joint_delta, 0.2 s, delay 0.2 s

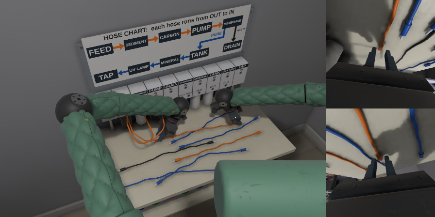R joints 94 53 -113 107 -106 99 -23, 718 -400 807, -10 -49 -86, 98 -21 0, 24. L joints 102 15 -121 97 -87 91 -10, 740 33 818, -1 51 -86, -100 -2 0, 26. Torso joints 598. Camera -41 217 1827, 68 -18 -71, -28 -96 -3

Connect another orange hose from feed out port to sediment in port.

R507492483488502486497500 L495499491497498492504500 T499
